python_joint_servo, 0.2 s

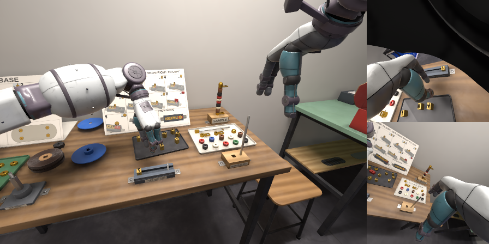R joints 136 58 -67 122 -102 97 -120, 659 -217 283, 0 0 -100, 100 0 0, 119, tips 21 -14 152, 30 130 154, 6 130 155. L joints 127 38 -88 82 129 -96 -91, 734 138 70, -2 -1 -100, 74 67 -2, 10, tips 22 -37 153, 23 -80 155, 9 -54 93. Torso joints 288. Camera 267 3 425, 88 2 -48, 3 -100 0
right.servo_j([2.370, 1.016, -1.167, 2.125, -1.781, 1.693, -2.096])
right.gripper.move(0.119)
right.move_thumb(0.021, -0.014, 0.152)
right.move_index(0.030, 0.130, 0.154)
right.move_middle(0.006, 0.130, 0.155)
left.servo_j([2.216, 0.666, -1.530, 1.426, 2.248, -1.672, -1.589])
left.gripper.move(0.010)
left.move_thumb(0.022, -0.037, 0.153)
left.move_index(0.023, -0.080, 0.155)
left.move_middle(0.009, -0.054, 0.093)
torso.move(0.288)

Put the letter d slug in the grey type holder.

right.servo_j([2.371, 1.016, -1.165, 2.125, -1.779, 1.694, -2.096])
left.servo_j([2.222, 0.607, -1.540, 1.268, 2.227, -1.546, -1.454])
left.gripper.move(0.009)
left.move_thumb(0.021, -0.036, 0.153)
left.move_index(0.023, -0.080, 0.154)
torso.move(0.287)
